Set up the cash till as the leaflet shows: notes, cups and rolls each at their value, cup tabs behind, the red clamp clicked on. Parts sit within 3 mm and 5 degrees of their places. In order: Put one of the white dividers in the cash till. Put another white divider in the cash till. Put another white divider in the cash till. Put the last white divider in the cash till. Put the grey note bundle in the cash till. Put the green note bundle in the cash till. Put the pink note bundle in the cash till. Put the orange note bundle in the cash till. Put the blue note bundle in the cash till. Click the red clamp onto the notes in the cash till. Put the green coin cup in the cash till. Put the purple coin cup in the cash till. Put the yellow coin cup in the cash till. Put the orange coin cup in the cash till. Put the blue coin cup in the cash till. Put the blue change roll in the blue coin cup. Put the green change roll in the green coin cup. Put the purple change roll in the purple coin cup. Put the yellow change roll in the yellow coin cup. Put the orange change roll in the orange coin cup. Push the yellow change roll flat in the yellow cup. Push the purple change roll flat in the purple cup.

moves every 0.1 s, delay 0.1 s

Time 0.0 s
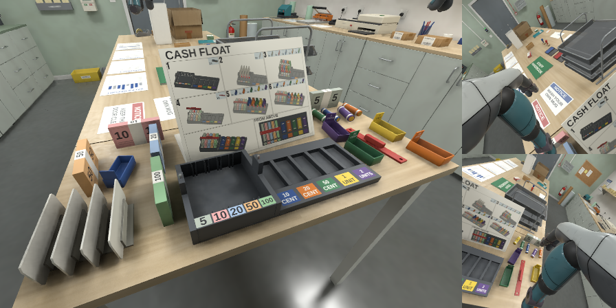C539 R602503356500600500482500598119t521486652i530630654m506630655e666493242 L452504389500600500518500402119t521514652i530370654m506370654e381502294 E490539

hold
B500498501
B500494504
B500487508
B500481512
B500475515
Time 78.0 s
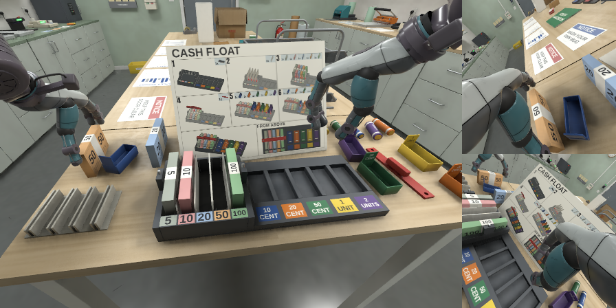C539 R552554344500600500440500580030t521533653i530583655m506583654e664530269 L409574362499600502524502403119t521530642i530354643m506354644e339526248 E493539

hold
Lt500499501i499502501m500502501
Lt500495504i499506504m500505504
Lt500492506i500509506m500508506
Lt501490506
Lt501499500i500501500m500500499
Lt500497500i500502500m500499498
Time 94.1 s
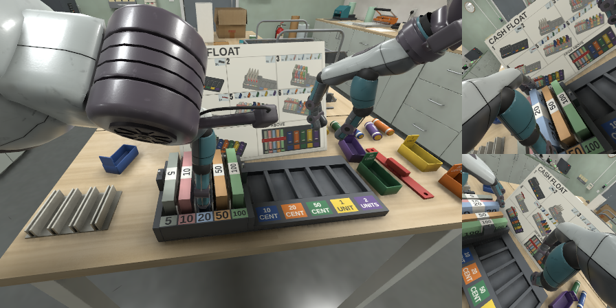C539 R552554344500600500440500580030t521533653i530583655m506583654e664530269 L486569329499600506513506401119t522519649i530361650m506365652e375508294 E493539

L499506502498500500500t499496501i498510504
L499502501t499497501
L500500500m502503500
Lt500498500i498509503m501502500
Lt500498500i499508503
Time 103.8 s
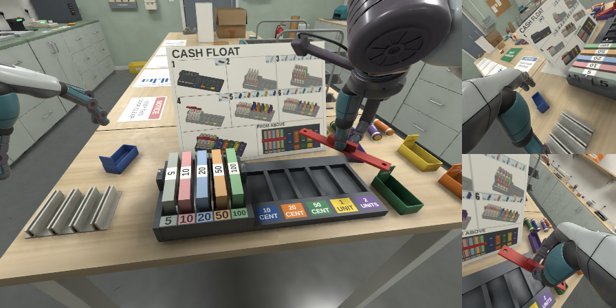C539 R557560341501600501568499573008t521543653i531572654m506573654e648506289 L422554330499600500461500408119t521530642i530354643m506353644e333526227 E493539

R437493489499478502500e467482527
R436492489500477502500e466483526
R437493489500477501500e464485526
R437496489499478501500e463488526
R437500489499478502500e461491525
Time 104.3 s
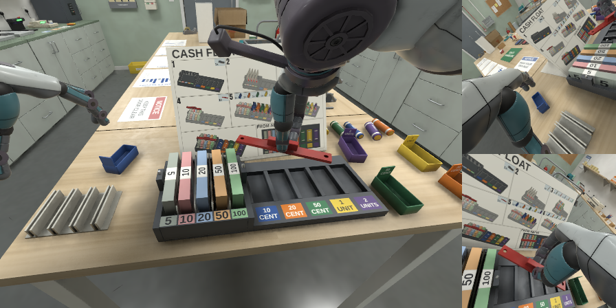C539 R523556335501600501533499595008t521543653i531572654m506573654e629495304 L422554330499600500461500408119t521530642i530354643m506353644e333526227 E493539

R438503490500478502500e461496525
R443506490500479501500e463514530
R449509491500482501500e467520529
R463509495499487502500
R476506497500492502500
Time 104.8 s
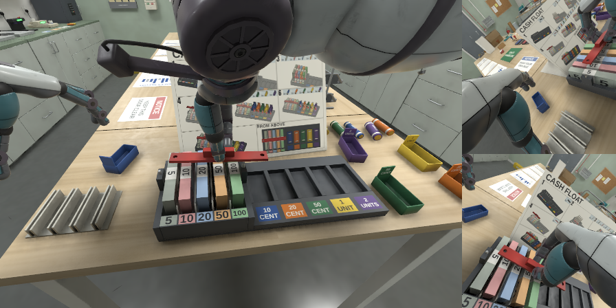C539 R493558329502600500495500600008t521543653i531572654m506573654e608496319 L422553330499600500461500408119t521530642i530354643m506353644e333526227 E493539

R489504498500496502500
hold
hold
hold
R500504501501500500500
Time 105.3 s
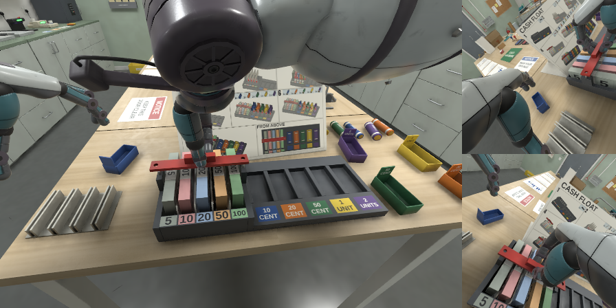C539 R486560328500600500487500599008t521543653i531572654m506573654e604498321 L422554330499600500461500408119t521530642i530354643m506353644e333526227 E493539

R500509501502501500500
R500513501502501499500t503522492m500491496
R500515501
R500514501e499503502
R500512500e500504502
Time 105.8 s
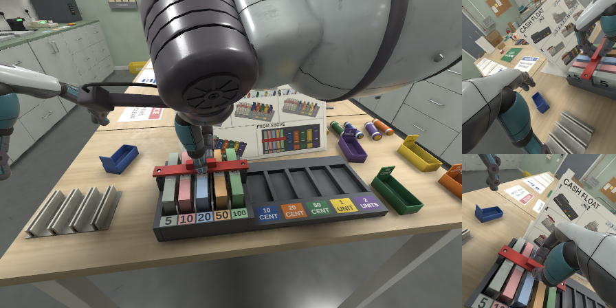C539 R486565329501600502488498599008t521543653i531572654m505572654e602500323 L422554330499600500461500408119t521530642i530354643m506353644e333526227 E493539

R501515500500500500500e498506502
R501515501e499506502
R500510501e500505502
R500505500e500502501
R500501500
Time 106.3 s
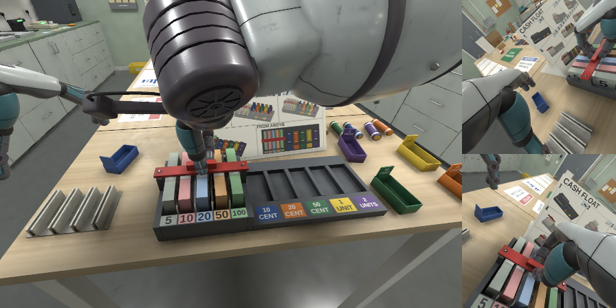C539 R486565330500600504488496599008t521543653i530571654m505572653e602500323 L422553330499600500461500408119t521530642i530354643m506353644e333526228 E493539

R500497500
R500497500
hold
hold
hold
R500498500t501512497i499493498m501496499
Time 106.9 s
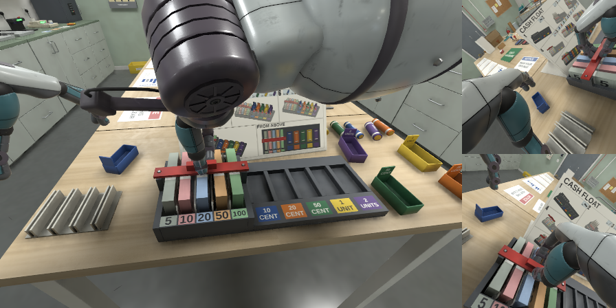C539 R486565329500600503488497599010t521542653i530572654m506572655e603500322 L422554330499600500461500408119t521530642i530354643m506353644e333526227 E493539

R500499500t500501500i500500501m500499500
R500500500t500499500i500501500m500501500
hold
Rt500500499i500501499m500501499
R500500500t500500499m500501499
R500498500t500496500i500505500m500505500
R501496500t500494500i500506500m500506500
R504493500
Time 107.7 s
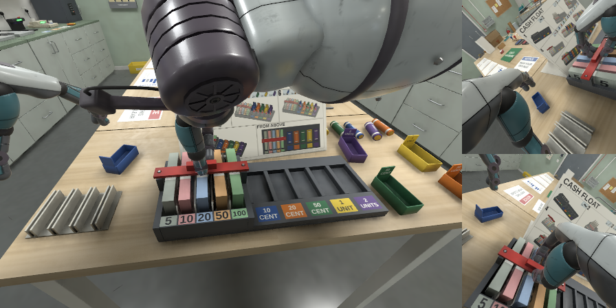C539 R486564329500600503488497599018t521538653i530576654m505577654e603500322 L422554330499600500461500408119t521530642i530354643m506353644e333526227 E493539

R508490501t500498500
R520486502
R533485503e538498479
R547489504499499500500
R557496505
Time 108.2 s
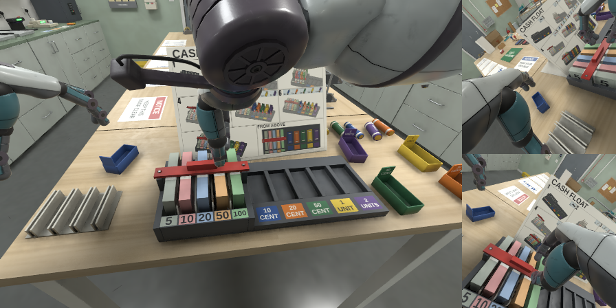C539 R497558330500600503488497599024t521535653i530580654m505580654e613499317 L423554330499600500461500408119t521530642i530354643m506353644e333526227 E493539

R562503506499499500500e565524458
R562508507e563526453
R562510506499499500500e559527447
R562511506
R562510506
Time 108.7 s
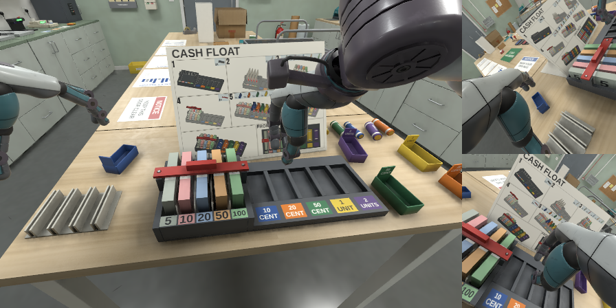C539 R530561333500600502486498599024t521535653i530580654m505580654e646511293 L422554330499600500461500408119t521530642i530354643m506353644e333526227 E493539

R562510506500499500500
R563511506499499500500
R563511506
R562511506500499500500
R560511506500499500500
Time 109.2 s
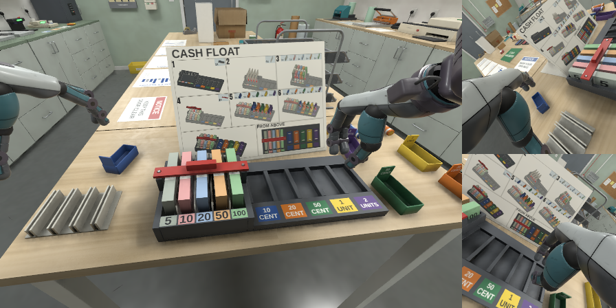C539 R563566337500600501485499599024t521535653i530580654m505580654e668529260 L422553330499600500461500408119t521530642i530354643m506353644e333526227 E493539

R556511505
R549512504499499499500
R536510504
R522508503500500500500
R510504501e501506492
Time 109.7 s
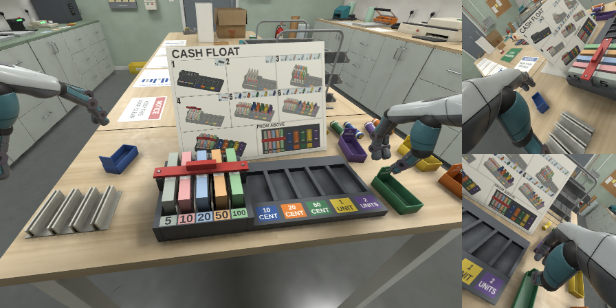C539 R588572339500600500483500598024t521535653i530580654m505580654e674538235 L422553330499600500461500408119t521530642i530354643m506353644e333526227 E493539

hold
hold
hold
R500506500t500501501m501499501
R501512501t500504501i499497501m501496501
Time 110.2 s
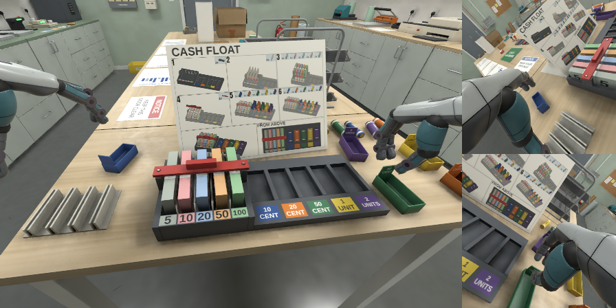C539 R590571339500600500483500599024t521535653i530580654m505580654e675538232 L423552329499600500461500408119t521530642i530354643m506353644e333525227 E493539

R501514501
R500512500t500504499i500499500m500498499
R499507500t500502500i500498500
Rt500501500
Ri500499500
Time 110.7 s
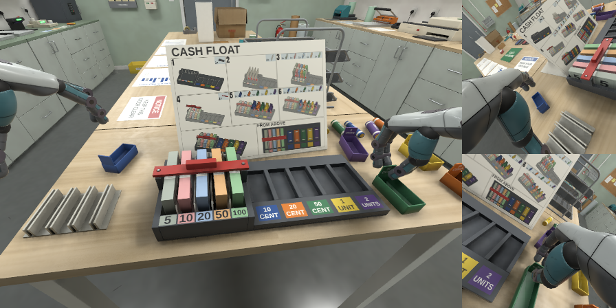C539 R590577339500600500483500599017t521540653i530577655m506576654e675539231 L423552329499600500461500408119t521530642i530354643m506353644e333525227 E493539

R500500500m500500501
Rt500502500i500497500
Rt500506500i500494500m500496501
Ri500494500m500494500
Rt500506500i500493500m500494500
Rt500505500i500494500m500494500
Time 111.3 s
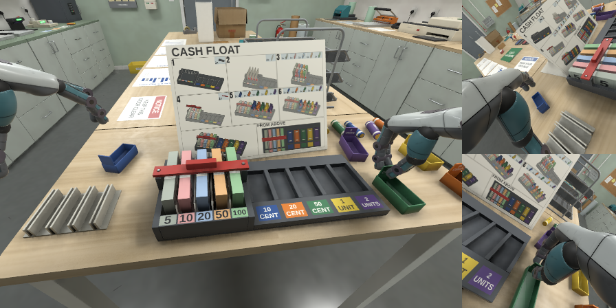C539 R590577339500600500483500599006t521545654i530570655m506572655e675539231 L423552329499600500461500408119t521530642i530354643m506353644e333525227 E493539

Rt500505500i500495500m500494500
Rt500502499i500497499m500499499
Rt501508497i500493497m500498498
Rt502515494i500490495m500497497
Rt502519493i499488495m500495497
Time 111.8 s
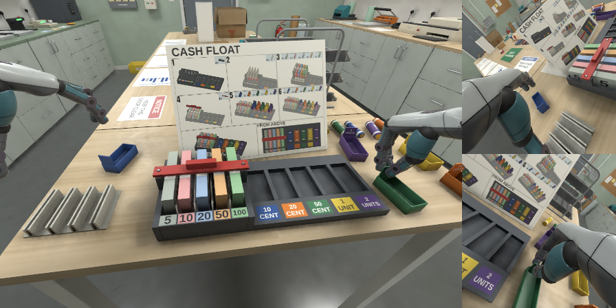C539 R590577339500600500483500599000t521548653i530566655m506568654e675539231 L423552329499600500461500408119t521530642i530354643m506353644e333525227 E493539

R500499500
R499495500t502517494
R496489500
R487481502500501501500
R476475503501501502500
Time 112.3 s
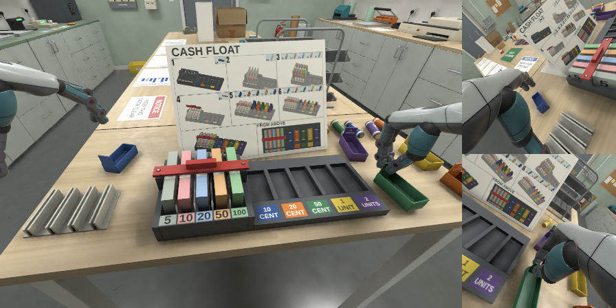C539 R589574339500600500483500599000t521549653i529566655m506568654e675538232 L422552329499600500461500408119t521530642i530354643m506353644e333525227 E493539

R462474506502501503500e494486534
R450479507502501505500e491482542
R442486508502501506500
R439494509502501505500e484480551 Le501500499
R442500508503501505500e482480548
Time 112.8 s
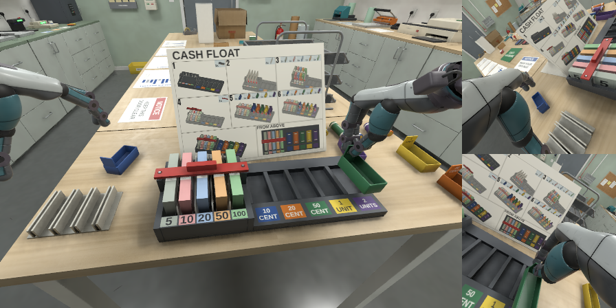C539 R564565343492600504485495599000t521549653i529566655m506568654e671533252 L422554330499600500461500408119t521530642i530354643m506353644e333526227 E493539

R445502508503501505500e482482545
R459505505502501504500e485490534
R476506503501500503500e490497520
R490503501501500502500e497499507
R498501500
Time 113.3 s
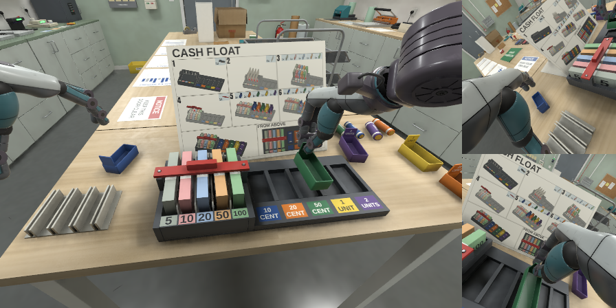C539 R543566346485599507487491599000t521549653i529566655m506568654e663525272 L423553329499600500461500408119t521530642i530354643m506353644e333525227 E493539

hold
hold
R499505501500503502500
R499509502500505503500
R500511501501504502500
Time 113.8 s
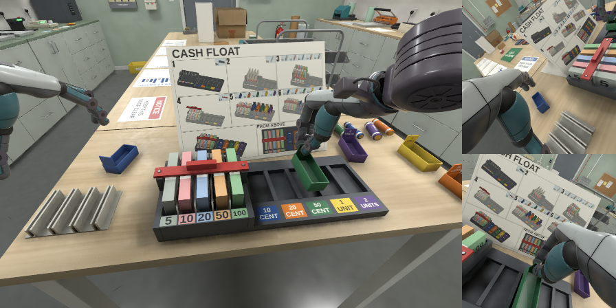C539 R542568346483598508490491599000t521549653i529566655m506568654e662525273 L422553330499600500461500408119t521530642i530354643m506353644e333525227 E493539

R500510500
R501507499
R502503498500500499500
R498504499499501493500
R493507501499501488500
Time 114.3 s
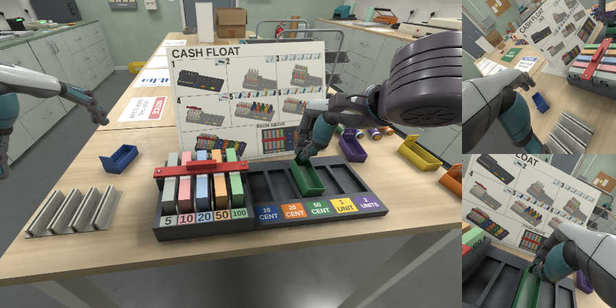C539 R543572346484598509493490599000t521549653i529566655m506568654e662527272 L422553330499600500461500408119t521530642i530354643m506353644e333525227 E493539

R492511504496500489500
R495513505493500493500
R498509503
R500503501498500499500
hold
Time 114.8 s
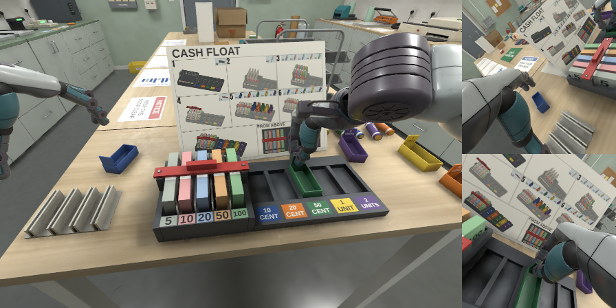C539 R541577347497600502492498600000t521549653i529566655m506568654e655524284 L422553330499600500461500408119t521530642i530354643m506353644e333525227 E493539

hold
Rt502513496i500491497m500497499
R500501500t501504499i500497499m500499500
Rt500499500i500501500m500501500
hold
R500500500t500499500i500501500m500501500
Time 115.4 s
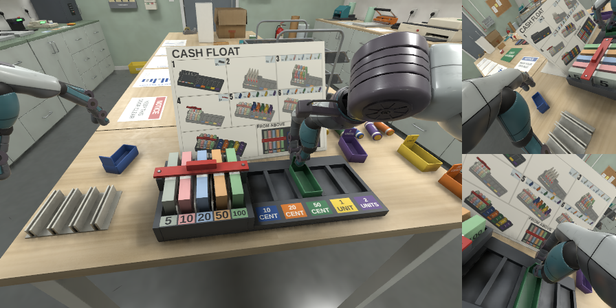C539 R541577347497600502492498600001t521547653i529567655m505569654e655524284 L422553330499600500461500408119t521530642i530354643m506353644e333525227 E493539

Ri500501500m500501500
R500498500t500497500i500503500m500503500
R500496500t500493500i500508500m500507500e498494500
R501491501
R504485503m500503500
R513478509500501500500t501499500
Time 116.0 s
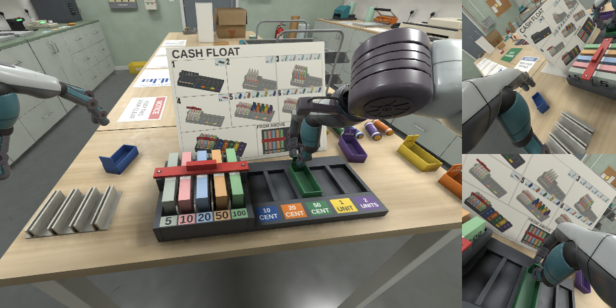C539 R541576347498600501492498600011t521542653i529573655m505574654e655522284 L422554330499600500461500408119t521530642i530354643m506353644e333525227 E493539

R523472517500503500500
R535473525500504499500
R544478532499504499500e512501481
R550483536499504500500e510501481
R552487538500505499500
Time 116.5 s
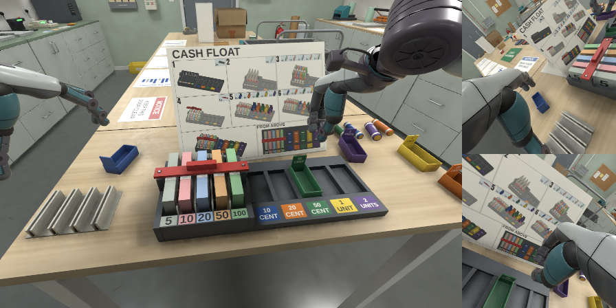C539 R555562358499600501497499600016t521540653i529576655m505576654e660522277 L422554330499600500461500408119t521530642i530354643m506353644e333525227 E493539

R550498536500505499500
R546509533500504499500
R540523529500504499500
R532531524501503499500e504508493
R522529516501502499500
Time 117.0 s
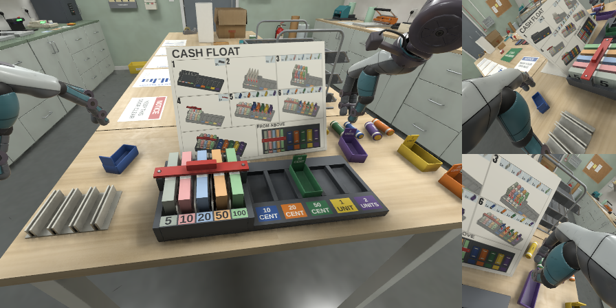C539 R581563376499600499505501600016t521540653i529576655m505576654e663526271 L422553330499600500461500408119t521530642i530354643m506353644e333525227 E493539

R514520510
R506511504
hold
hold
R499506500500501500500
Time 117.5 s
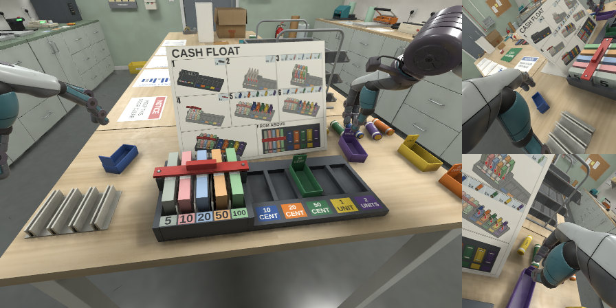C539 R588572381500600500507500600016t521540653i529576655m505576654e664528269 L422553330499600500461500408119t521530642i530354643m506353644e333525227 E493539

R500513500
R500515500500501500500
R500513500
R499507500
hold
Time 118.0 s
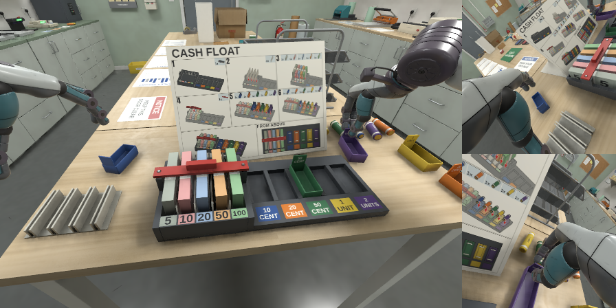C539 R588578381500600500508500600016t521540653i529576655m505576654e664529269 L422553330499600500461500408119t521530642i530354643m506353644e333525227 E493539

R500500500
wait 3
Rt500504500i500495500m500497501
Rt500505500i500493500m500496501
Rt500505500i500493499m500495500
Rt500505500i500493499m500494499
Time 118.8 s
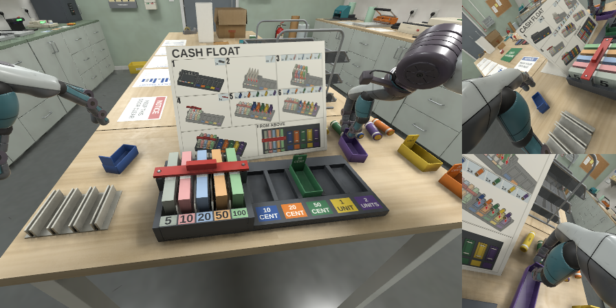C539 R588578381500600500508500600010t522543653i529572655m505574655e664529269 L422553330499600500461500408119t521530642i530354643m506353644e333525227 E493539

Rt500504500i500494500m500494500
Rt500505500m500495500
R499497499t500503499i500498499m501500500
R499493498t501510496i500494497m501499498
R495484492501498501500t501516494i500490495m501496497
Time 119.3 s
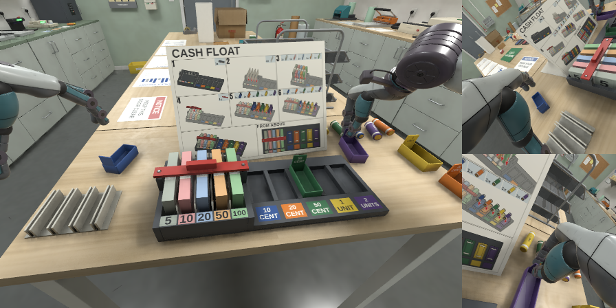C539 R587578381500600500508500600000t522546654i530566655m506567655e664529269 L422553330499600500461500408119t521530642i530354643m506353644e333525227 E493539

R490475482502496502500t502517494i500489495m500494497
R483472469502494504500
R477474457503492505500
R473484451504491506500
R473495450503490507500
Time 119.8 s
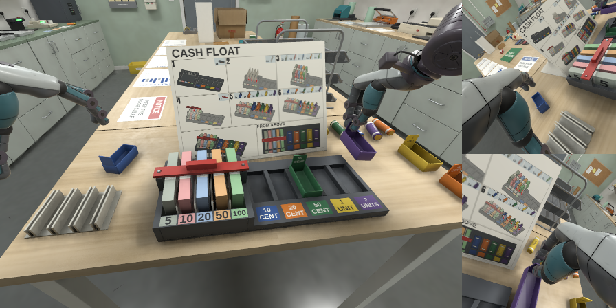C539 R580566369495600504500496600000t522548653i530566654m506568654e667530262 L422553330499600500461500408119t521530642i530354643m506353644e333525227 E493539

R477503458502491506500
R483506470501494505500
R490505483500497503500
R496503494
hold
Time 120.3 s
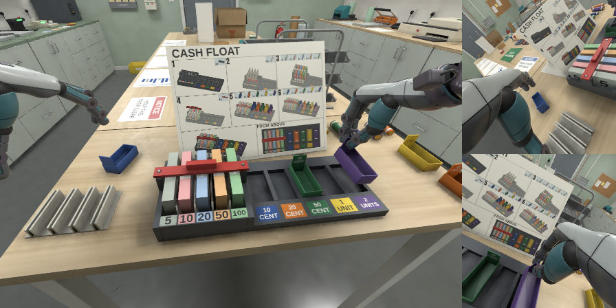C539 R569566350486599508488490599000t522548653i530566654m506568654e672534250 L422553330499600500461500408119t521530642i530354643m506353644e333525227 E493539

hold
hold
R500505501499502500500
R500509502498504499500
R500512502498503498500
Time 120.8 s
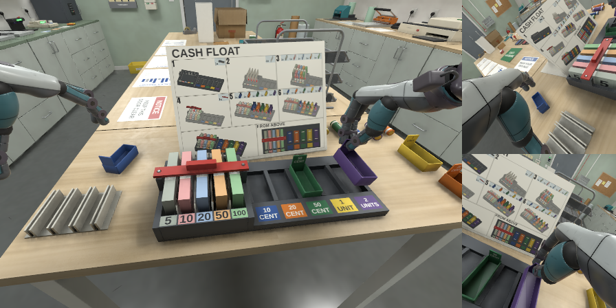C539 R569567350485599507489491599000t522548653i530566654m506568654e671534250 L422553330499600500461500408119t521530642i530354643m506353644e333525227 E493539

R500511501
R501507498
R502503497500500499500
R498503498500501494500e497493510 Le501500500
R493507501499501489500
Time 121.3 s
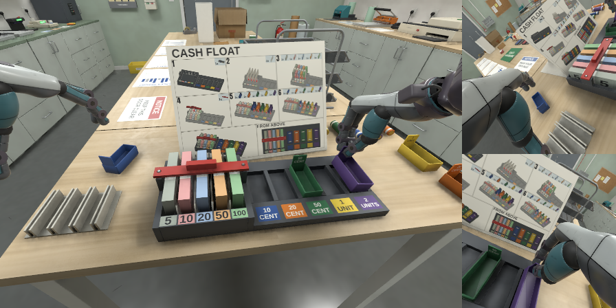C539 R570571349488599506491493599000t522548653i530566654m506568654e671534251 L422553330499600500461500408119t521530642i530354643m506353644e333525227 E493539

R492511504496500489500
R494515505493500492500
R498509503
R500503501
hold
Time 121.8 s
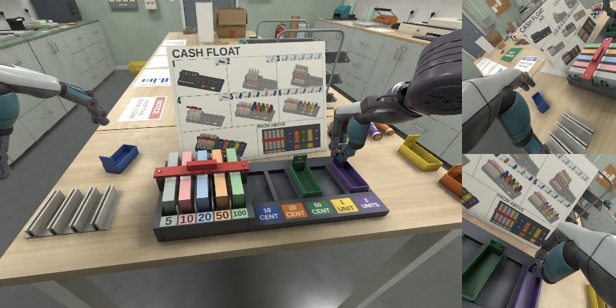C539 R568577351502600499492501600000t522548653i530566654m506568654e667530262 L423554330499600500461500408119t521530642i530354643m506353644e333525227 E493539

hold
Rt502512496i499491497m500496498
R500502500t501504499i500497499m500499499
R500501500t500499500i500501500m500501500
hold
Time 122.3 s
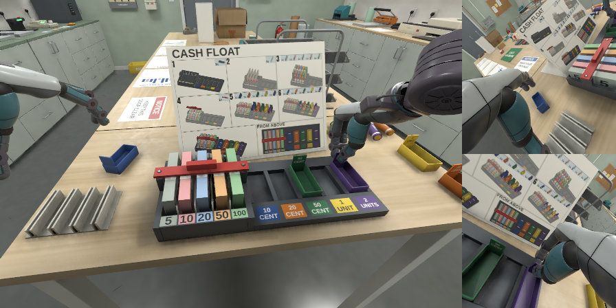C539 R568577351502600500492501600000t522548653i531566654m506568654e667530263 L422554330499600500461500408119t521530642i530354643m506353644e333525227 E493539

R500500500t500499500i500501500m500501500
Ri500501500m500501500
R500498500t500497500i500503500m500503500
R500496500t500493500i500507500m500506500
R501491501i500507500m500506500
R504486502t500497500
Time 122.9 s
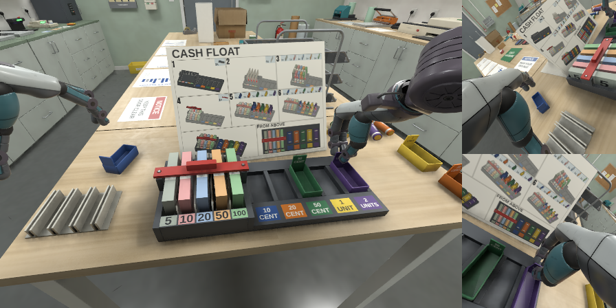C539 R568576351502600499492501600011t522542653i531573654m506573654e667530263 L422553330499600500461500408119t521530642i530354643m506353644e333525227 E493539

R514481505t500499500i499502500
R527478509
R542483514500500501500
R553490518500499501500
R559497521
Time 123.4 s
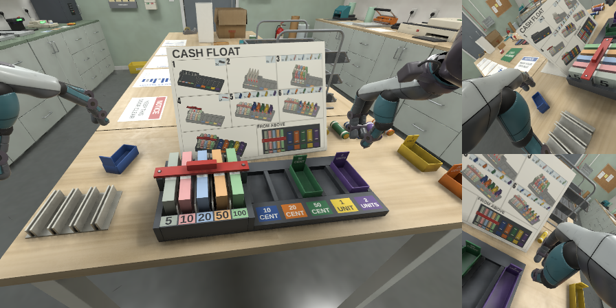C539 R582566356501600499491501600016t522540653i530576654m506576654e669531257 L422554330499600500461500408119t521530642i530354643m506353644e333525227 E493539

R562501523
R562503523501499501500
R561505521
R556508519
R548512517
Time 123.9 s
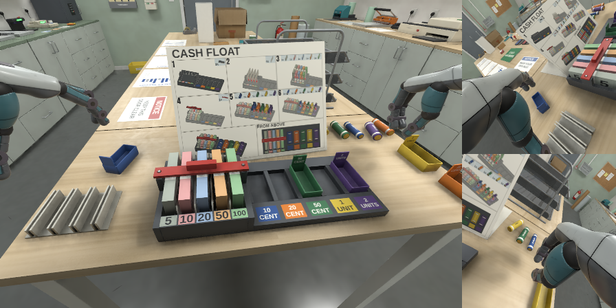C539 R614567368500600500489500599016t522540653i530576654m506576654e673535244 L422553330499600500461500408119t521530642i530354643m506353644e333525227 E493539

R533512513
R520511508
R509506503
hold
hold
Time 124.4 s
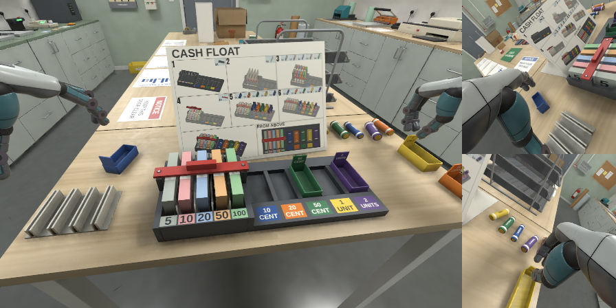C539 R627572372500600500490500599016t522540653i530576654m506576654e673536242 L422553330499600500461500408119t521530642i530354643m506353644e333525227 E493539

R499500500500499500500
hold
hold
R500506500500501500500
R500512500
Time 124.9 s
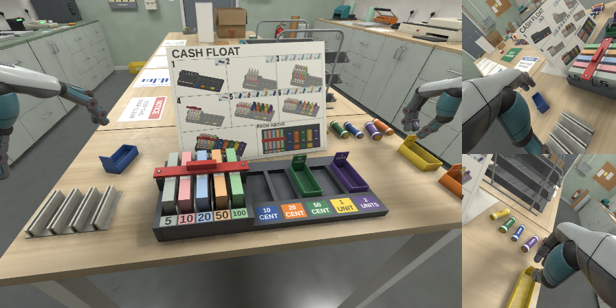C539 R627572372500600500489500599016t522540653i530576654m506576654e673536242 L422553330499600500461500408119t521530642i530354643m506353644e333525227 E493539

R500515500
R501513500
R500508500
hold
R500500500
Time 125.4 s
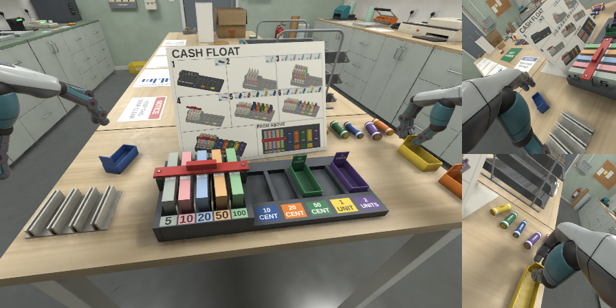C539 R627578372500600500490500599016t522540653i530576654m506576654e673537241 L422553330499600500461500408119t521530642i530354643m506353644e333525227 E493539

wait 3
Rt500503500i500497500m500497500
Rt500505500i500496500m500496500
Ri500495500m500496500
Rt500504500i500495500m500496500
Rt500504500i500495500m500496500
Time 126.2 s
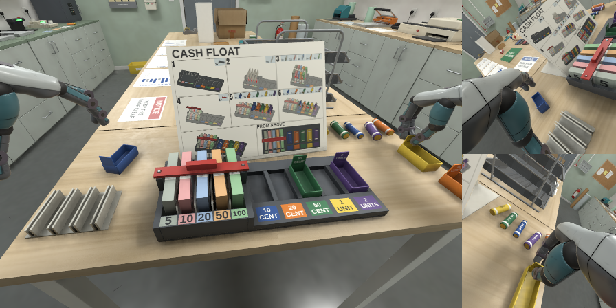C539 R627578372500600500490500599008t522544653i530572655m506572654e674537241 L422553330499600500461500408119t521530642i530354643m506353644e333525227 E493539

Rt499504500i500495500m500496500
Rt499504500i500495500m500495500
Rt499500500i500499500m500498500
Rt501507498i500496498m500499499
Rt502514495i500492496m500498498
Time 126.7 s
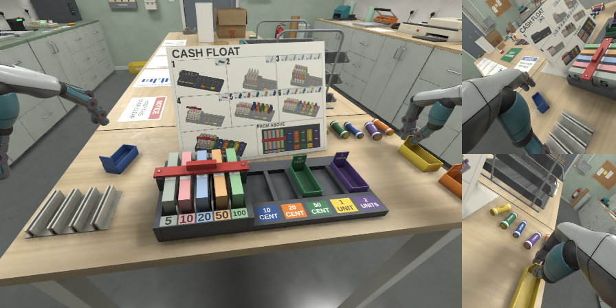C539 R627578372500600500490500599000t521546654i530567655m506567655e674537241 L422553330499600500461500408119t521530642i530354643m506353644e333525227 E493539

Rt502518493i500489495m501496497
hold
R499497500i499488496m501494498
R498493499m500494498
R492488497500500501500
